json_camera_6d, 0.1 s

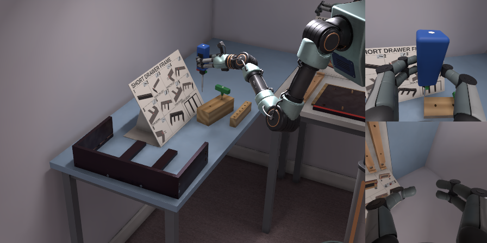R 630 -475 2467, -53 4 85, -68 -62 -39, 36, tips 0 -27 129, 12 26 131, -12 26 131. L 87 -265 2316, -70 -14 70, 69 -37 62, 35, tips 0 30 146, 12 -23 144, -12 -23 145. Base. Camera 1270, 0 -86 -51
{"right": {"position": [0.630, -0.475, 2.467], "rotation": [-0.510, 0.784, -0.353, -0.680, -0.619, -0.393], "gripper": 0.036, "thumb": [0.000, -0.027, 0.129], "index": [0.012, 0.026, 0.131], "middle": [-0.012, 0.026, 0.131]}, "left": {"position": [0.087, -0.265, 2.316], "rotation": [-0.174, -0.917, -0.358, 0.688, -0.373, 0.623], "gripper": 0.035, "thumb": [0.000, 0.030, 0.146], "index": [0.012, -0.023, 0.144], "middle": [-0.012, -0.023, 0.145]}, "base": [0.000, 0.000, 0.000]}

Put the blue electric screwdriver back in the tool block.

{"right": {"position": [0.629, -0.475, 2.468], "rotation": [-0.510, 0.785, -0.353, -0.681, -0.619, -0.391], "gripper": 0.036, "thumb": [0.000, -0.027, 0.130], "index": [0.012, 0.026, 0.131], "middle": [-0.012, 0.026, 0.131]}, "left": {"position": [0.086, -0.265, 2.317], "rotation": [-0.175, -0.917, -0.358, 0.689, -0.374, 0.621], "gripper": 0.021, "thumb": [0.000, -0.011, 0.128], "index": [0.012, 0.009, 0.129], "middle": [-0.012, 0.010, 0.128]}, "base": [-0.016, -0.004, -0.053]}
